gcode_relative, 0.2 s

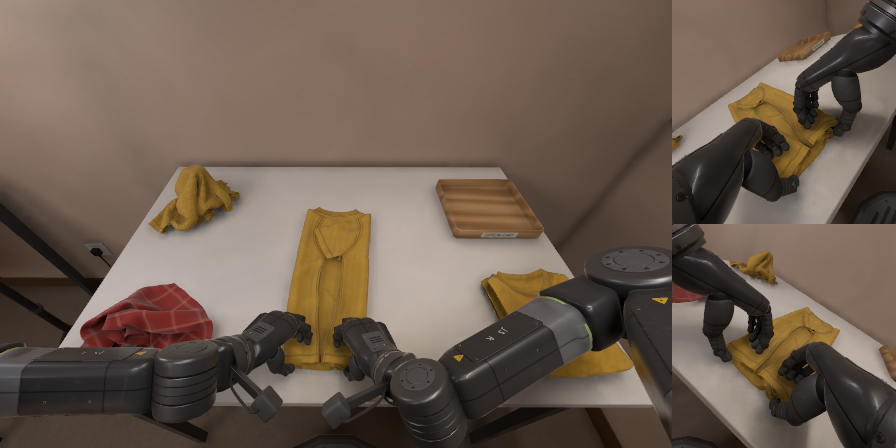R 300 -15 799, 8 25 -96, 96 25 14, 36, tips 15 21 124, 21 72 126, 4 72 125, -13 73 122, -27 75 109. L 305 72 799, 2 -26 -97, -90 42 -13, 38, tips 15 -20 125, 21 -73 126, 4 -72 125, -12 -73 121, -27 -75 109. Base. Head 0 42. Camera 109 1 1346, 69 0 -72, 0 -100 0

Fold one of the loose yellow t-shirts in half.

T1 G91 G1 X2.1 Y0.5 Z-0.3 A0.0 B0.0 C0.0 S28.9
T1 M100 (thumb) -0.5 1.5 0.1
T1 M100 (index) 0.0 -4.3 0.0
T1 M100 (middle) 0.0 -3.2 0.1
T1 M100 (ring) 0.0 -4.5 0.0
T1 M100 (little) -0.1 -2.9 0.0
T2 G91 G1 X2.1 Y0.1 Z0.2 A0.1 B-0.4 C0.4 S29.3
T2 M100 (thumb) 0.0 -1.5 0.4
T2 M100 (index) 0.0 4.7 0.6
T2 M100 (middle) 0.0 3.4 0.1
T2 M100 (ring) 0.0 2.8 0.0
T2 M100 (little) -0.1 3.9 0.0
